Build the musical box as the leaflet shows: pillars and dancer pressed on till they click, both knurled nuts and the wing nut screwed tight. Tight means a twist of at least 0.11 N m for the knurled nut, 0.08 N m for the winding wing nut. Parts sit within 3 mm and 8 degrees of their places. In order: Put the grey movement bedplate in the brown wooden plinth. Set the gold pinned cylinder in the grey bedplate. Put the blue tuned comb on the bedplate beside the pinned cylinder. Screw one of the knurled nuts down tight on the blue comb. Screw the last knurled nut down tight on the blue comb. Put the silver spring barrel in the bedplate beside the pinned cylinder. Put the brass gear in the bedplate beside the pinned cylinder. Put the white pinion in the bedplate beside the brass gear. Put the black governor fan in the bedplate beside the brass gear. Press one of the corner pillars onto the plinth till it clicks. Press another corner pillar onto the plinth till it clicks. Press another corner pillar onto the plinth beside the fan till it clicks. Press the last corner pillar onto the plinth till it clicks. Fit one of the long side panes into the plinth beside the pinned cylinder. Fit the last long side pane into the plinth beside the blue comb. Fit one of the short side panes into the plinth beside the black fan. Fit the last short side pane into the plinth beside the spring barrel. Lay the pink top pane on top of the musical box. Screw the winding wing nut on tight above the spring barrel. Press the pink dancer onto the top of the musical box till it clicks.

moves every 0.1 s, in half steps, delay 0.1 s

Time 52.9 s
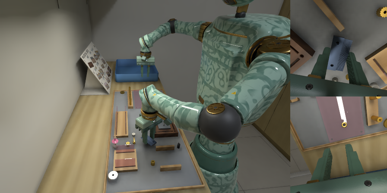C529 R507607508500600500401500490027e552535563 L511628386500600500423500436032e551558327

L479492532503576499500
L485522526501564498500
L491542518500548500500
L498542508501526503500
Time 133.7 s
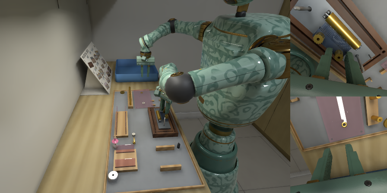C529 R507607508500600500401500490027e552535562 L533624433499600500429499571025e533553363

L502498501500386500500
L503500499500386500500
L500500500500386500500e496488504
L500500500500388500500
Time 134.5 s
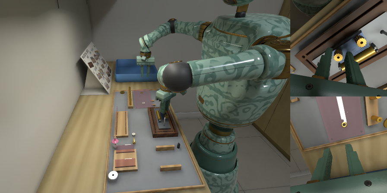C529 R507607508500600500401500490027e552535562 L533624433499600499441499419025e531545365

L500498500500386500500e498486504
L500498500500386500482
L502500501500416500500
L501500498500462500500
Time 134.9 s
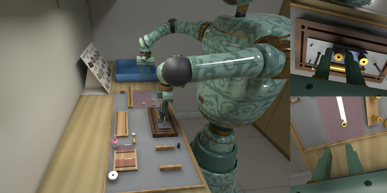C529 R507607508500600500401500490027e552535562 L533624433500600499521499402014e530542367

hold
hold
L503500499500530500500
L501500498500576500500
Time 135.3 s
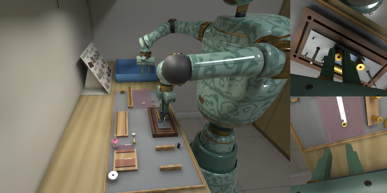C529 R507607508500600500401500490027e552535562 L533624433500600500537500407014e530541367

L501500498500606500500
L501500498500614500500
L501500498500614500500
L501500498500614500500e504524491
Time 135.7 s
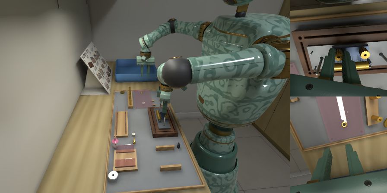C529 R507607508500600500401500490027e552535562 L533624433500600499470499405014e530544366

L501500498500614500500
L500500500500614500500
L500500500500616500500
L500500500500614500500
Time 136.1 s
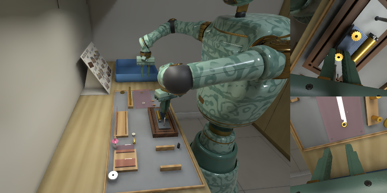C529 R507607508500600500401500490027e552535562 L533624433499600500408499460014e531548364

L501500498498614499500
L501500498498614499500
L500500500500614500500e507522495
L500500500500614500500
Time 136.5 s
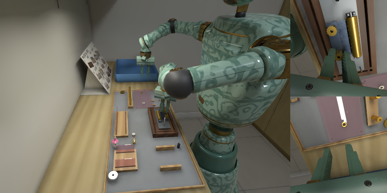C529 R507607508500600500401500490027e552535562 L533624433499600500410499544014e532551364

L500500500500614500500
L500500500500614500500
L500500500500612500500
L502500501501614498500e507522495
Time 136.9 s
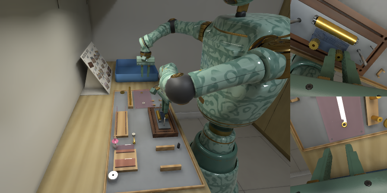C529 R507607508500600500401500490027e552535562 L533624433499600500474500596014e533555362

L502500501501614498500
L502500501500614500500
L502500501500614500500
L502500501500612500500
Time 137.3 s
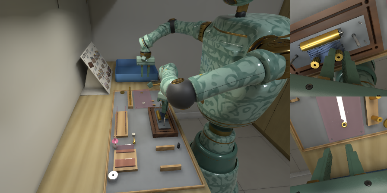C529 R507607508500600500401500490027e552535562 L533624433499600500556500583014e535559362

L502500501500584500500
L502500501500540500500
hold
hold
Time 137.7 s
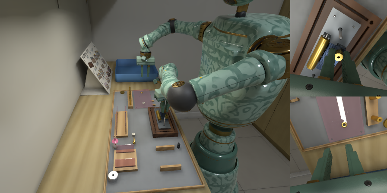C529 R507607508500600500401500490027e552535562 L533624433499600500593500537014e535561361

L502500501500500500510
hold
hold
hold
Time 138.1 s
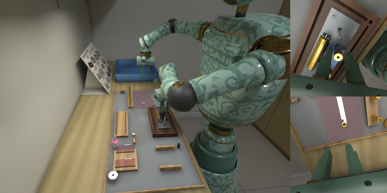C529 R507607508500600500401500490027e552535562 L533624433499600500593500537024e535561361

L501498498500490500500
L501498498500452500500
L500500500500414500500e498494499
L500500500500398500500
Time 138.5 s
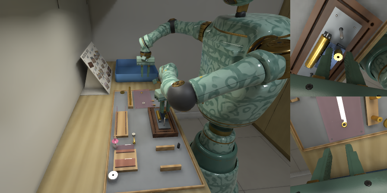C529 R507607508500600500401500490027e552535562 L533624433499600501586500551024e535560361

L500500500500396500500
L500498500500396500500
L500498500500396500500
L503498499500394500500
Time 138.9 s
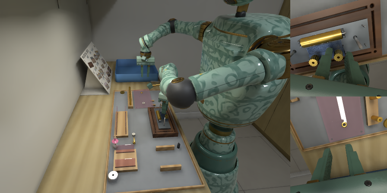C529 R507607508500600500401500490027e552535562 L533624433499600501527500596024e534557362

L500498500500396500500
L500500500500396500500e497492501
L500500500500394500500
L501500498500396500500
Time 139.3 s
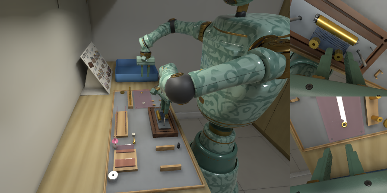C529 R507607508500600500401500490027e552535562 L533624433499600501450499587024e533554362

L501498498500396500500
L502498501500396500500
L502498501500396500500
L500500500501396498500
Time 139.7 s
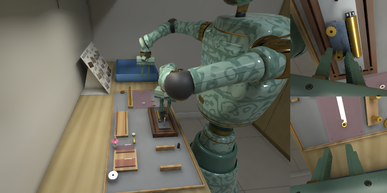C529 R507607508500600500401500490027e552535562 L533624433499600500404499526024e532551363

L500500500501406498483e497492501
L503500499500444500500
L501500498500480500500
hold
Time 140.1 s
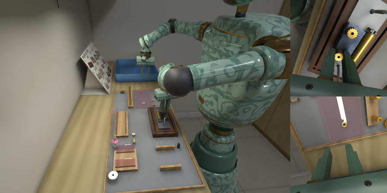C529 R507607508500600500401500490027e552535562 L533624433499600500407499464014e531549364

L501500498500510500500
L501500498500550500500
L501500498499588502500
L501500498499602502500
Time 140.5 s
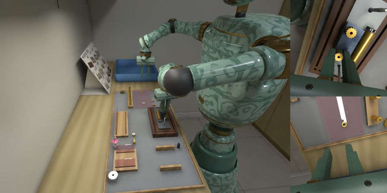C529 R507607508500600500401500490027e552535562 L533624433499600501403500478014e532549364

L500500500500604500500
L500500500500604500500
L500500500500606500500e507520495
L500500500500606500500
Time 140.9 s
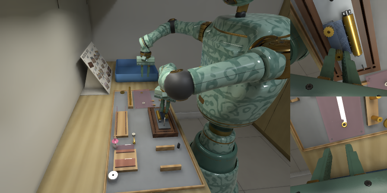C529 R507607508500600500401500490027e552535562 L533624433499600501415499552014e532552363

L500500500500606500500
L500500500502606501500
L500500500502606501500
L500500500500606500500
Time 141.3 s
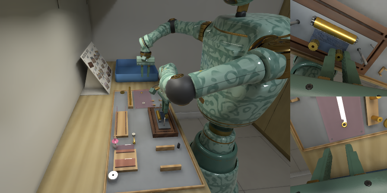C529 R507607508500600500401500490027e552535562 L533624433500600501478499597014e534556362

L500500500500600500500
L500500500502578501500
L500500500502556501500
L500500500500548500500e504514497
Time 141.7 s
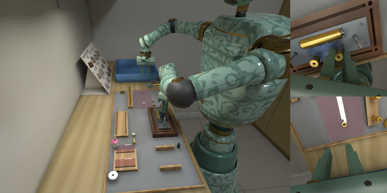C529 R507607508500600500401500490027e552535562 L533624433500600500546500589014e534558362

L500500500500546500500
L500500500500546500500
L502500501500542500500
L502500501500526500500
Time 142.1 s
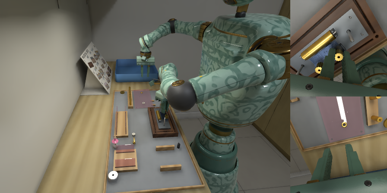C529 R507607508500600500401500490027e552535562 L533624433500600500574500567014e535560361

hold
hold
L502500501500520500500
L502500501502536501500
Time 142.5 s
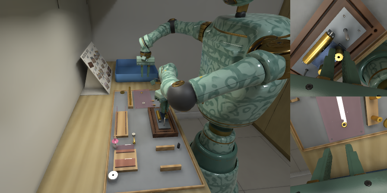C529 R507607508500600500401500490027e552535562 L533624433500600500581500559014e535560361

L502500501502528501500
hold
hold
L502500501500520500500
